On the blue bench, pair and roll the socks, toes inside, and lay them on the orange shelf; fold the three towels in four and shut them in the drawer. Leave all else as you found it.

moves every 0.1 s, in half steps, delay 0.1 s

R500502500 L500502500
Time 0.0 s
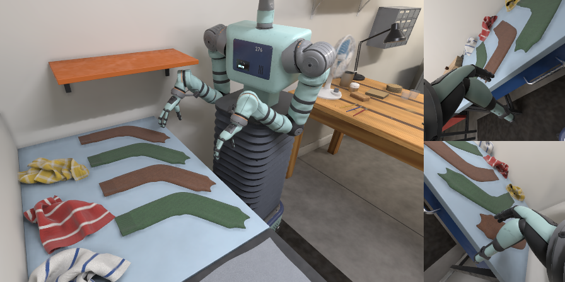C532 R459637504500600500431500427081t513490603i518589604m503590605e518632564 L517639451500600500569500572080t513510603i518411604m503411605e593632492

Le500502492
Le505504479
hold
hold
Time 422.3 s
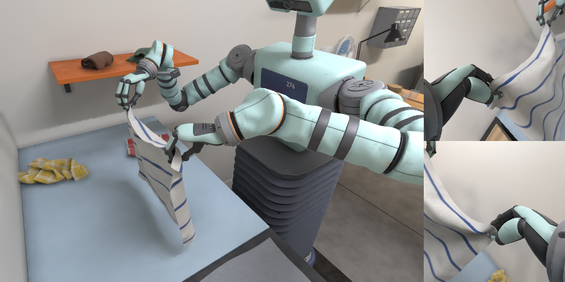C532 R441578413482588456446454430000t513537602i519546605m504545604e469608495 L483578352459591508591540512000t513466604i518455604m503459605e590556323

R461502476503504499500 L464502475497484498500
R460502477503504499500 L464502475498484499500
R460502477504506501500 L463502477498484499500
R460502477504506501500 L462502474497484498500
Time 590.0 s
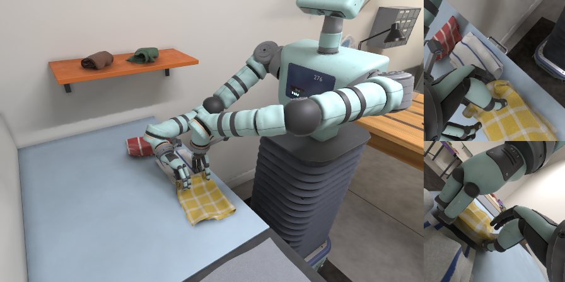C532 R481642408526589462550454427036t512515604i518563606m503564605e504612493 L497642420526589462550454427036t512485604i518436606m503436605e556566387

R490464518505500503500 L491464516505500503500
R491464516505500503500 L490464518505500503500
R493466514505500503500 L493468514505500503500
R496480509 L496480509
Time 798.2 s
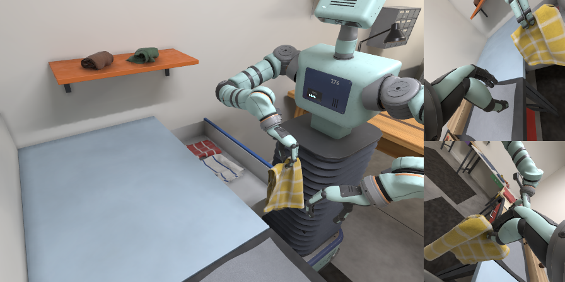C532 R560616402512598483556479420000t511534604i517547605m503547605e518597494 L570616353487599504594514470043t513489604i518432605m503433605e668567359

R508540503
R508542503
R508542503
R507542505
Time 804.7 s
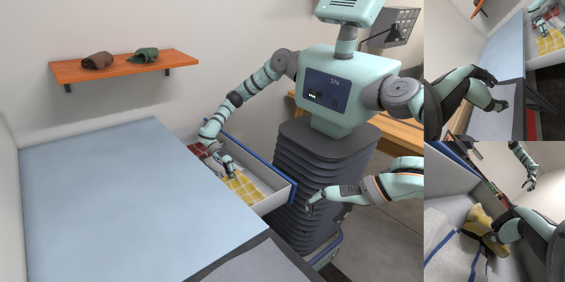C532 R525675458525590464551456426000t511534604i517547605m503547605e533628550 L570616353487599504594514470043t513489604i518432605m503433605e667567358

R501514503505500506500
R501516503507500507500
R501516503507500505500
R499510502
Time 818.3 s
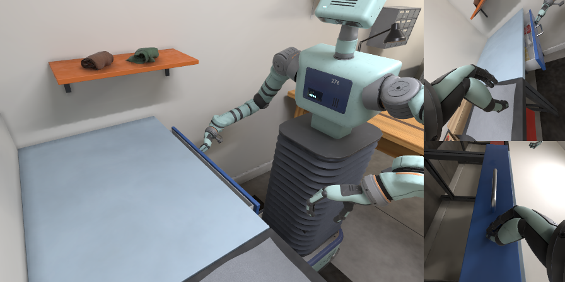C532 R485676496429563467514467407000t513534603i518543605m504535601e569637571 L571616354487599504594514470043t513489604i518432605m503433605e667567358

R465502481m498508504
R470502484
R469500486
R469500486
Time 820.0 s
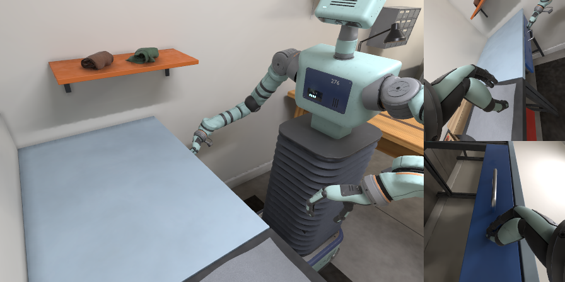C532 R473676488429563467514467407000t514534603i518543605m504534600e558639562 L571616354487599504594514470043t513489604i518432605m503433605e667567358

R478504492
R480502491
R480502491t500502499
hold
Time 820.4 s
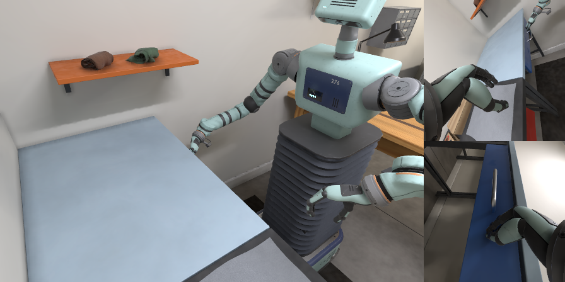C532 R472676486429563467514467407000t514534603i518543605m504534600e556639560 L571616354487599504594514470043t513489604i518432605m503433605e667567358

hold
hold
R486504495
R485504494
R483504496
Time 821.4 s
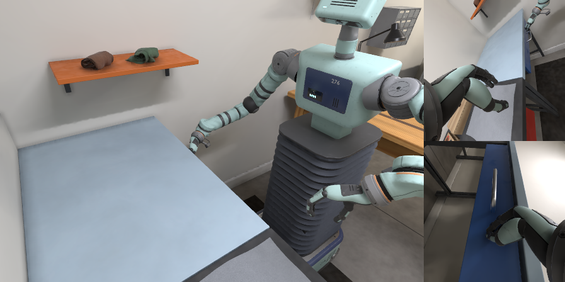C532 R471676487429562467514467407000t514534603i518542605m504535601e557639560 L571616354487599504594514470043t513489604i518432605m503433605e667567358

R524498522
R535496527
R538492529501496496500t501500500i499500500m500503501
R536486529503494492500t501496501i500504501m501505501
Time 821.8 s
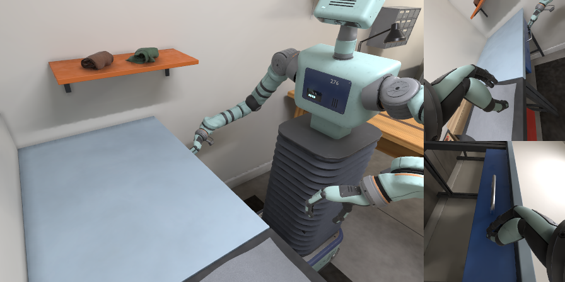C532 R478675492431564467514467407000t513534603i518543605m502543605e562637567 L570616353487599504594514470043t513489604i518432605m503433605e667567358

R534484528503494492500t501490501i501509501m500510501
R534484528503494492500t501494501i500506500m501506500
R536484529503494492500t500492501i500509500m500508500e507468546
R536482529501494491500t500497500i499504500m501503500e505466545
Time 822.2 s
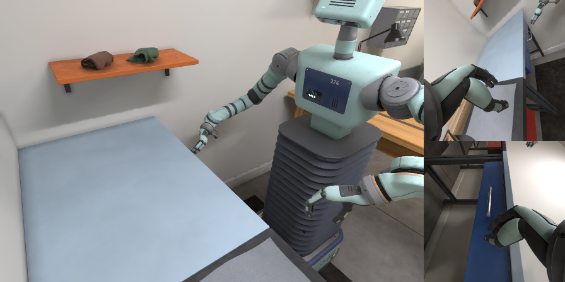C532 R486671498436569466516469406012t514527604i518550605m503551605e564631578 L570616353487599504594514470043t513489604i518432605m503433605e667567358

R535476527504492488500t500493500i500508500m500507500
R533468526506490487500t500498500i500502500m500503500
R533464526506490487500t499494501i500507500m500507500
R535464527505492486500t499498500i500502500m500502500
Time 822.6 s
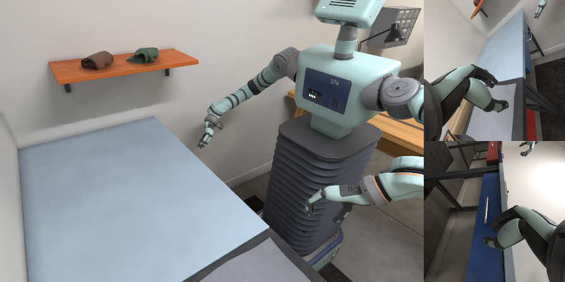C532 R494664504445576465520471406023t513522604i518556605m503557606e563620589 L570616353487599504594514470043t513489604i518432605m503433605e667567358

R536466525505492486500t499493500i500507500m500507500
R536464525506490487500t500499500i500501500m500501500
R535464524507490486500t500494500i500506500m500506500
R533468523505490486500t500490500i500510500m500510500
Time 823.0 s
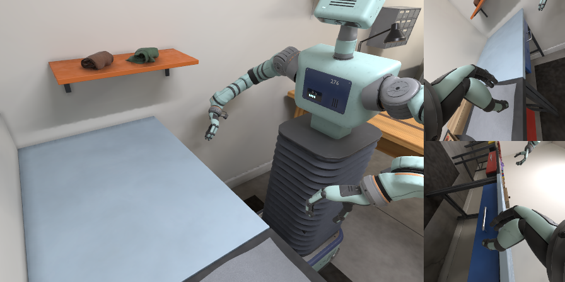C532 R502656510456583466523474406032t513517604i518561605m503562606e562608597 L570616353487599504594514470043t513489604i518432605m503433605e667567358

R521482515503494492500t500487500i500513500m500513500
hold
hold
hold
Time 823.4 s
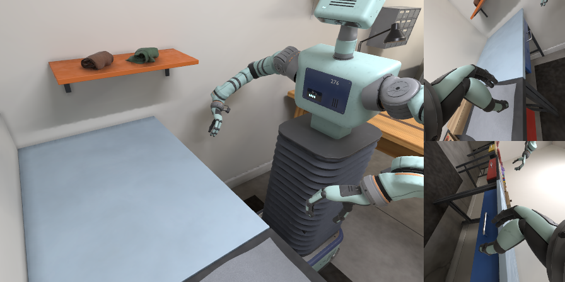C532 R505654511460585466524474406057t512505605i518574605m503574606e563604598 L570616353487599504594514470043t513489604i518432605m503433605e667567358

E498498
E481482
E452455
E420425
E398404
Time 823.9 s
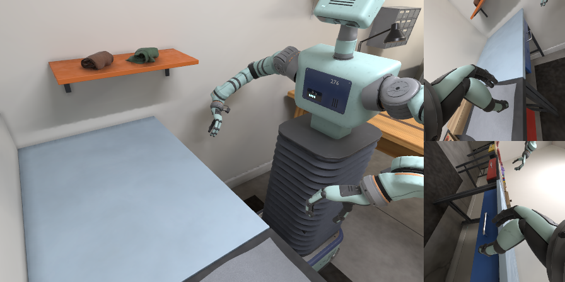C532 R505654511460585466524474406057t513504605i518574605m503575606e563604598 L570616353487599504594514470043t513489604i518432605m503433605e667567358

E395400
E411415
E442445
hold
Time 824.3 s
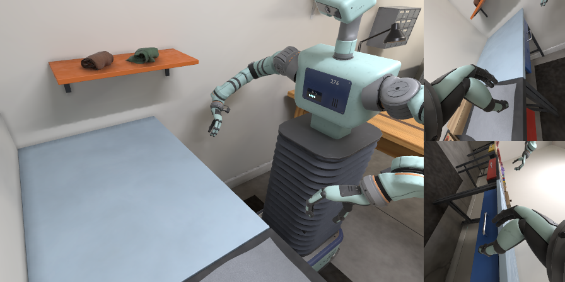C532 R505654511460585466524474406057t513504605i518574605m503575606e563604598 L570616353487599504594514470043t513489604i518432605m503433605e667567358

hold
hold
hold
hold
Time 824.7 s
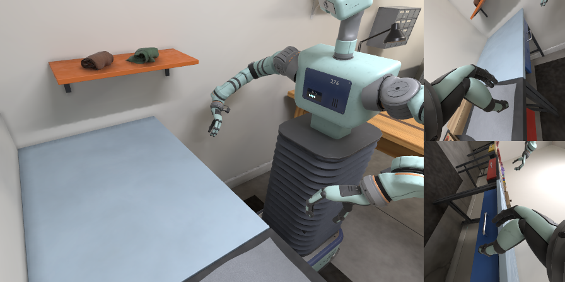C532 R505654511460585466524474406057t513504605i518574605m503575606e563604598 L570616353487599504594514470043t513489604i518432605m503433605e667567358

hold
hold
hold
hold
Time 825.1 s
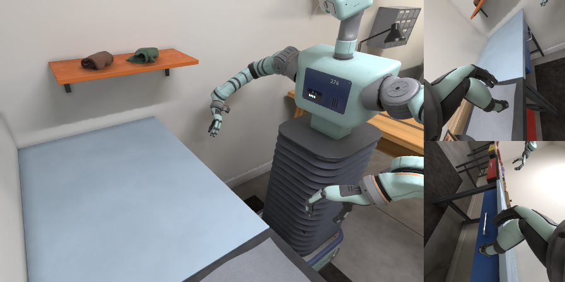C532 R505654511460585466524474406057t513504605i518574605m503575606e563604598 L570616353487599504594514470043t513489604i518432605m503433605e667567358

hold
hold
hold
hold
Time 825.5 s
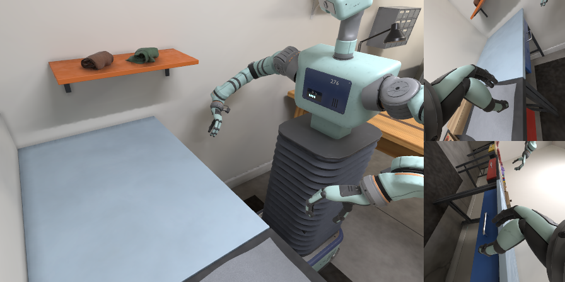C532 R505654511460585466524474406057t513504605i518574605m503575606e563604598 L570616353487599504594514470043t513489604i518432605m503433605e667567358

done
